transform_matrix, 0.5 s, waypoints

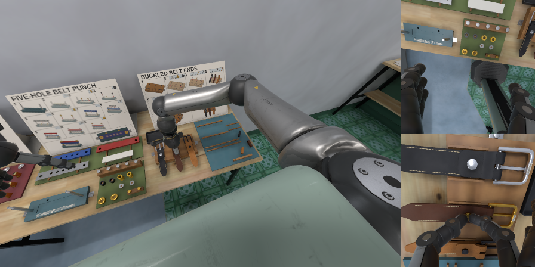R 508 -31 56, 4 0 -100, 100 7 4, 0, tips 0 -10 144, 23 96 134, 0 8 146, -23 96 135. L 399 339 346, 0 0 -100, 0 -100 0, 126, tips 0 76 145, 23 -74 147, 0 -74 147, -23 -74 147. Base. Head -22 54. Camera 122 -25 703, 54 -22 -81, -37 -93 0
right matrix: -0.071 0.997 0.042 0.508 0.997 0.071 -0.002 -0.031 -0.005 0.042 -0.999 0.056; gripper: 0.000; thumb: 0.000 -0.010 0.144; index: 0.023 0.096 0.134; middle: 0.000 0.008 0.146; ring: -0.023 0.096 0.135
left matrix: 1.000 0.000 -0.003 0.399 0.000 -1.000 0.000 0.339 -0.003 0.000 -1.000 0.346; gripper: 0.126; thumb: 0.000 0.076 0.145; index: 0.023 -0.074 0.147; middle: 0.000 -0.074 0.147; ring: -0.023 -0.074 0.147
base: 0.000 0.000 0.000
head: -0.384 0.943

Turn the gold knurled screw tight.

right matrix: -0.304 0.952 0.042 0.508 0.953 0.304 0.015 -0.030 0.001 0.044 -0.999 0.058; gripper: 0.009; thumb: 0.000 -0.014 0.145; index: 0.023 0.102 0.130; middle: 0.000 0.012 0.147; ring: -0.023 0.101 0.130
left matrix: 1.000 0.000 -0.003 0.400 0.000 -1.000 0.001 0.339 -0.003 -0.001 -1.000 0.346
head: -0.381 0.944
